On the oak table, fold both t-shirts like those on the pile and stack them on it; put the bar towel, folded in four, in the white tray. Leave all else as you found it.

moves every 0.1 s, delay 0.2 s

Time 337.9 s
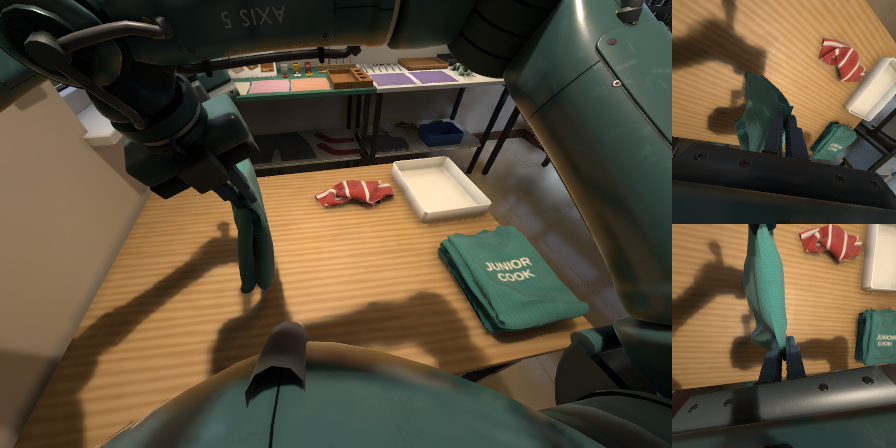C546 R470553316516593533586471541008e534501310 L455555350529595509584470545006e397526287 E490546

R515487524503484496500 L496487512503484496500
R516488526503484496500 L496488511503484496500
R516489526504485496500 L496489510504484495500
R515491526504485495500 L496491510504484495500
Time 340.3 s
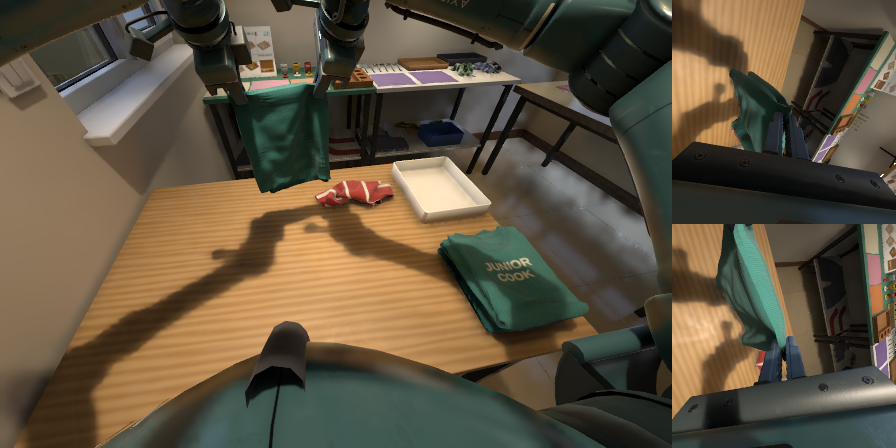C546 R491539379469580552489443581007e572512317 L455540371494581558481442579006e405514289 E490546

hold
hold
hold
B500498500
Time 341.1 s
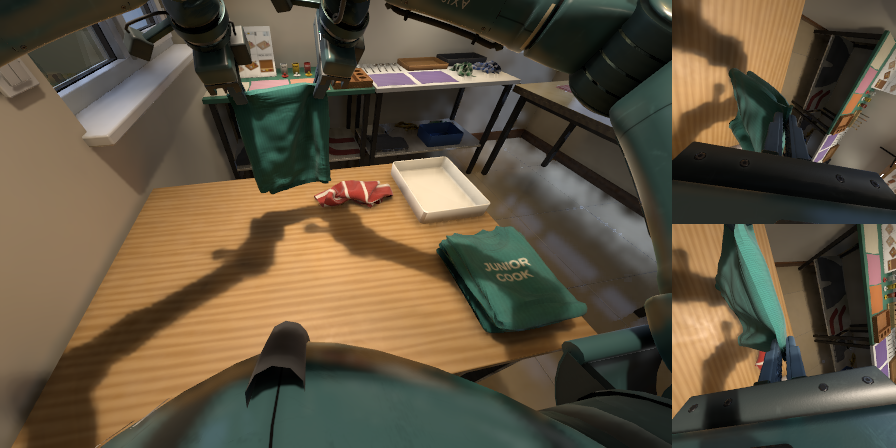C546 R491539379469580552489443581007e572512317 L455540371495581558481442579006e405514289 E490546

B494484500
B493481500
B492478500
B491476500
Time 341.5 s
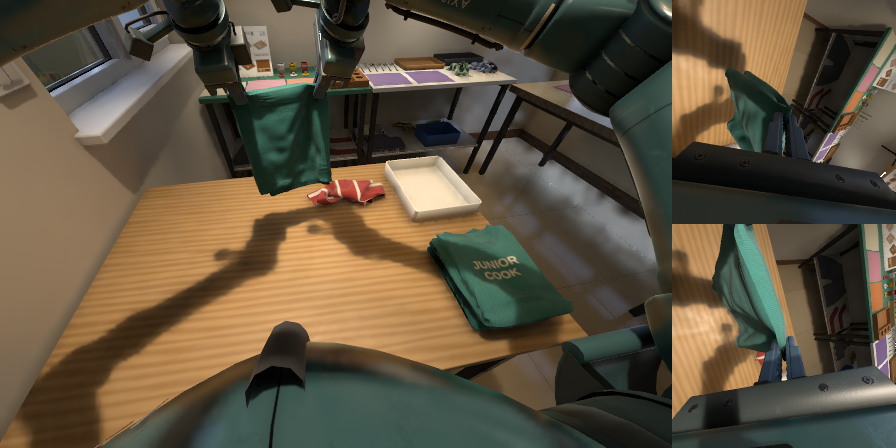C546 R491539379469580552489443581007e571512317 L455540371495581558481442579006e404514289 E490546

B490474500
B490472501
B489470501
B488468500
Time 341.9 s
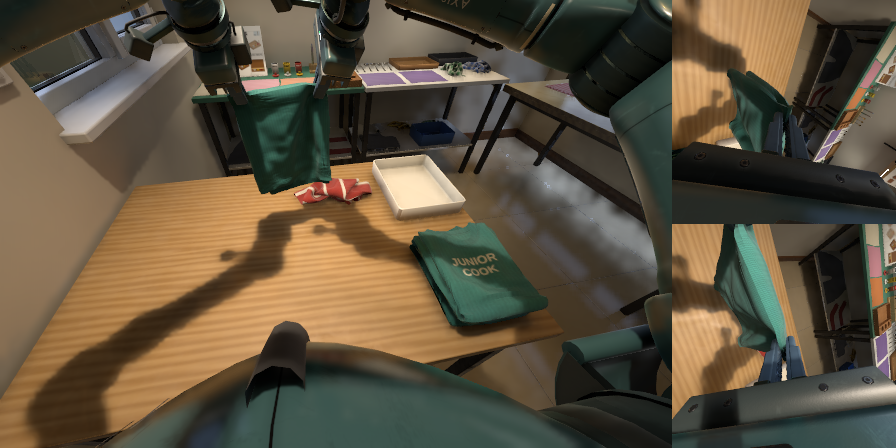C546 R491539379469580552489443581007e571512317 L455540371495581558481442579006e404514289 E490546

B488466500
B487465500
B486464500
B486463500
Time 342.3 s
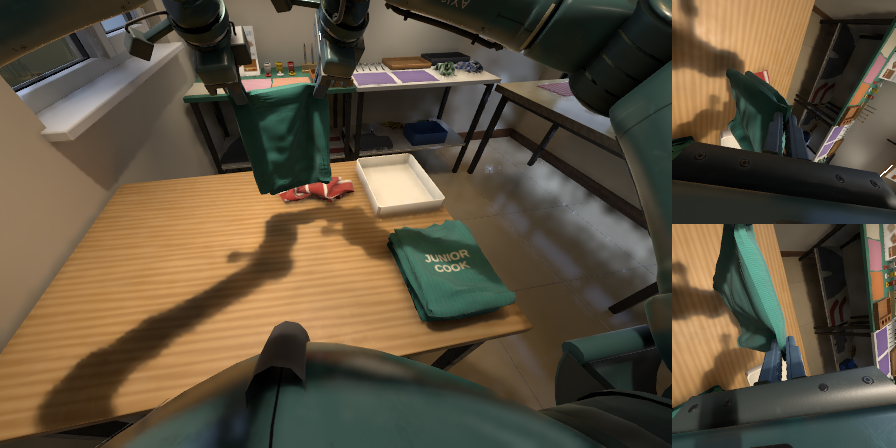C546 R491539379469580552489443581007e570512317 L455540371495581558481442579006e403514290 E490546

B486462500
B486461500
B486461500
B486461501
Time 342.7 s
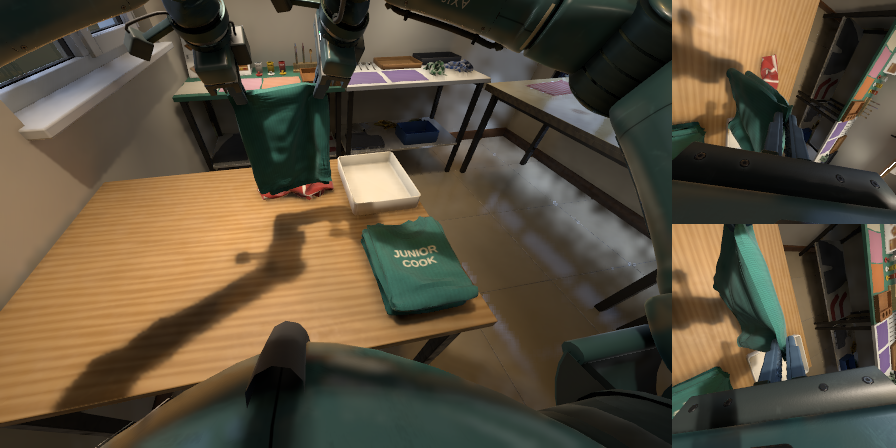C546 R491539379469580552489443581007e570512317 L455540371495581558481442579006e403514290 E490546

B486461501
B486462500
B486463500
B486463500
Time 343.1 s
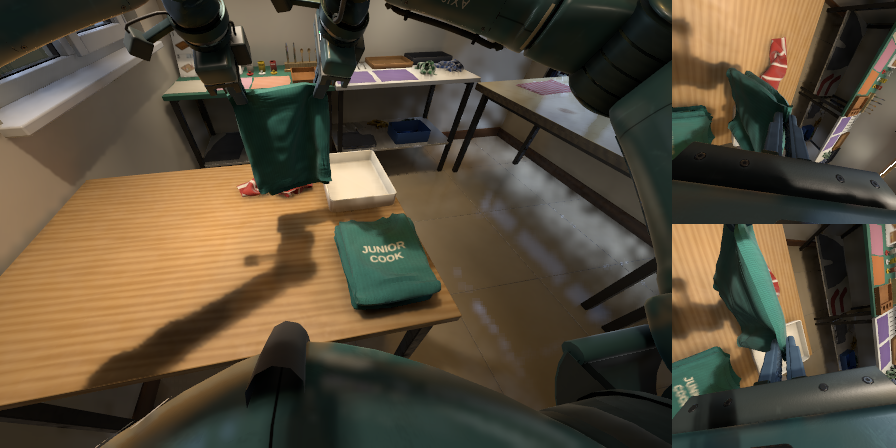C546 R491539379469580552489443581007e570512317 L455540371495581558481442579006e403514290 E490546

B487464500
B488466500
B488468500
B489470500
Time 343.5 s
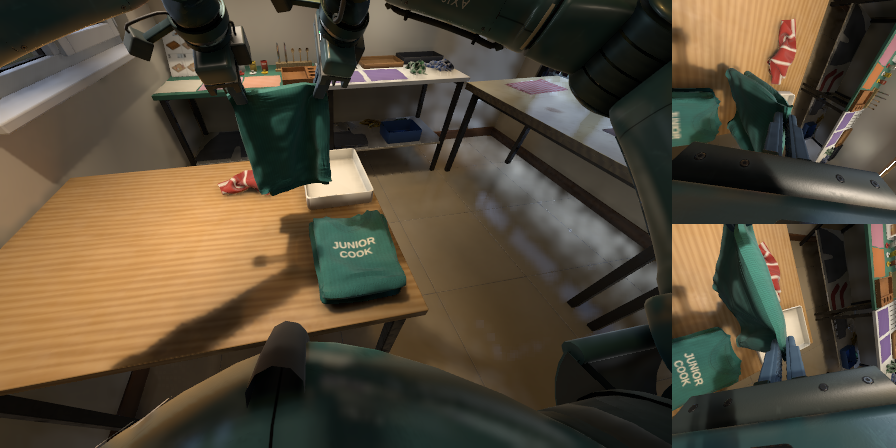C546 R491539379469580552489443581007e570512317 L455540371495581558481442579006e403514290 E490546

B489472500
B490473501
B491476501
B492478500
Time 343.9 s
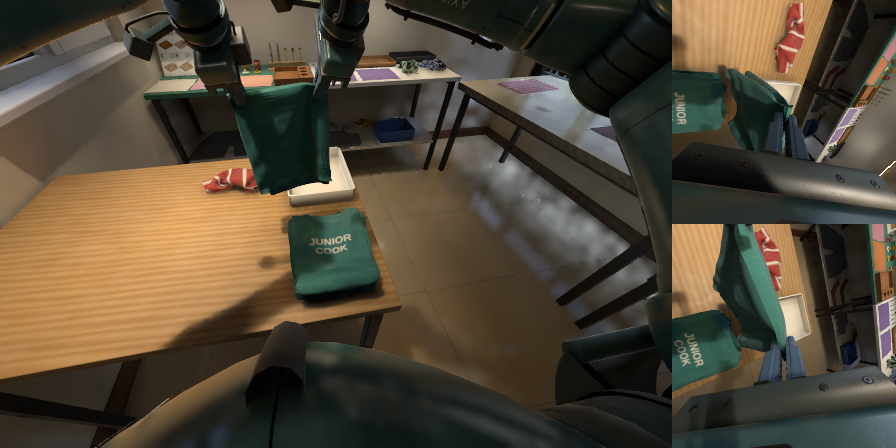C546 R491539379469580552489443581007e571512317 L455540371495581558481442579006e404514289 E490546

B493481500
B494484500
B495487500
B496489500
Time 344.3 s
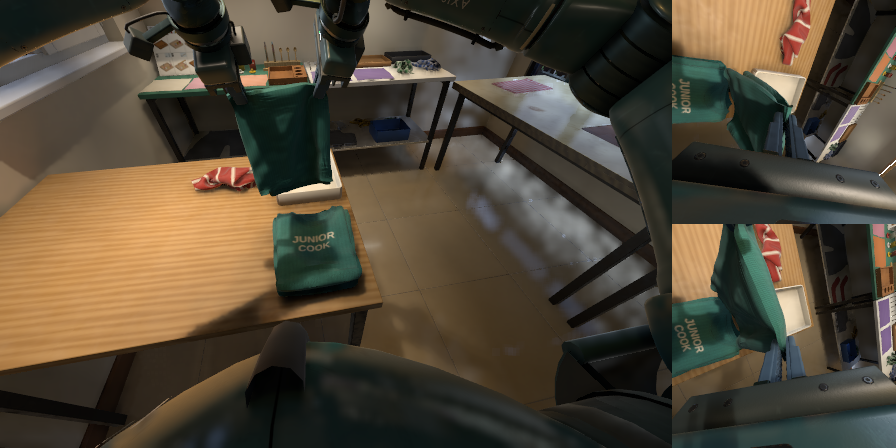C546 R491539379469580552489443581007e571512317 L455540371495581558481442579006e404514289 E490546

B498492500
B499496500
hold
hold
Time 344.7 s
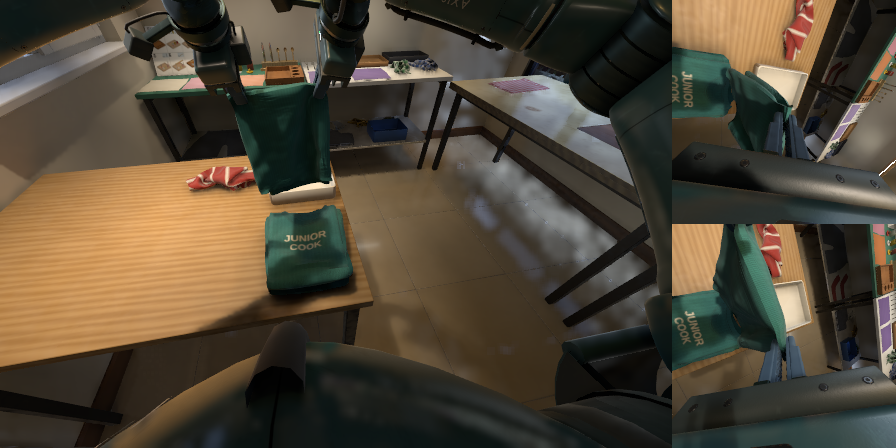C546 R491539379469580552489443581007e572512317 L455540371495581558481442579006e405514289 E490546

hold
hold
hold
hold
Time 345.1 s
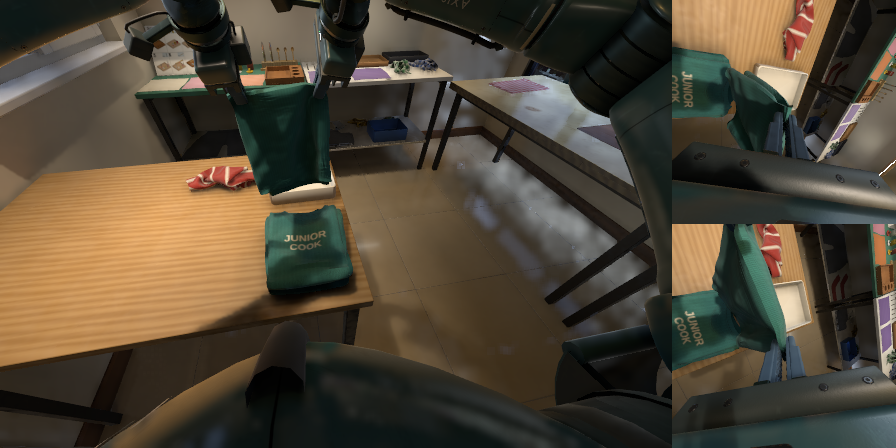C546 R491539379469580552489443581007e572512317 L455540371495581558481442579006e405514289 E490546

hold
hold
hold
hold
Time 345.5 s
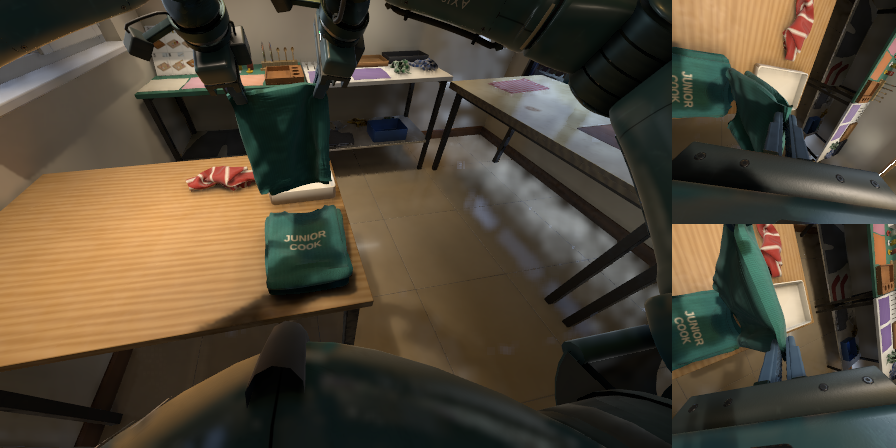C546 R491539379469580552489443581007e572512317 L455540371495581558481442579006e405514289 E490546

hold
hold
hold
hold
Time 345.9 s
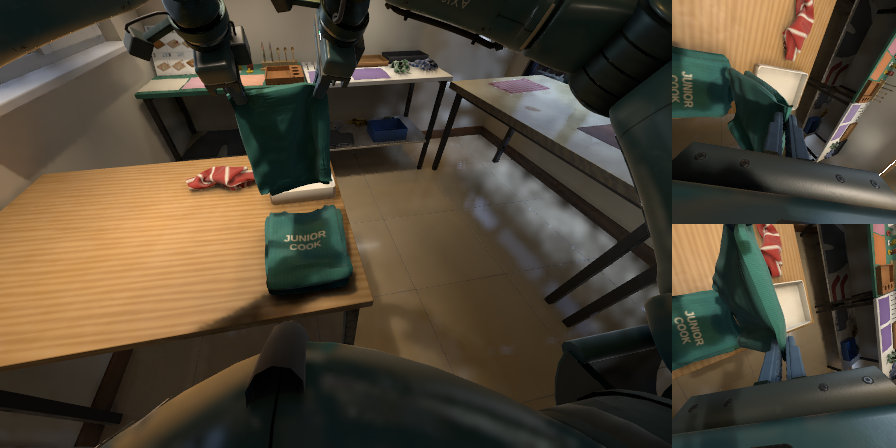C546 R491539379469580552489443581007e572512317 L455540371495581558481442579006e405514289 E490546

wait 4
R500504503 L500504504
R501510506500501500500 L500509507
R501516508 L501515511500501500500
R501520510500501500500 L501519512
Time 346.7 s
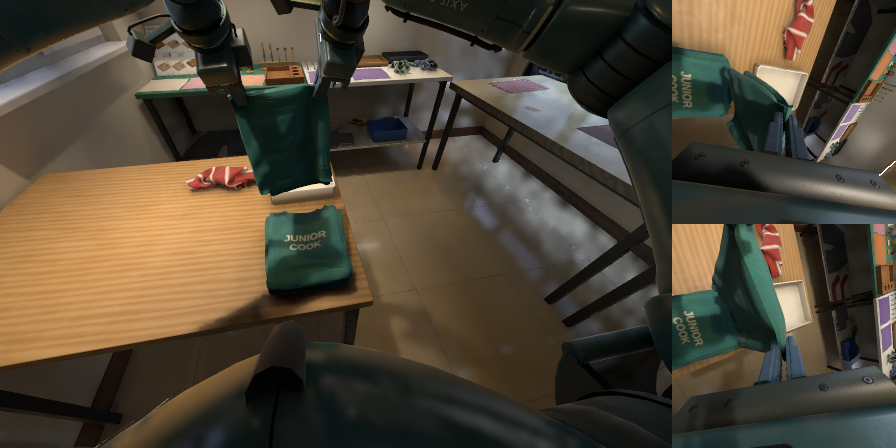C546 R491540380469580552489443581007e572513317 L455541372495581558481442579006e406514290 E490546

R502523509500501500500 L501523511500501500500
R502524508500501500500 L501524509
R502523505 L502523505
R502521501 L502521500
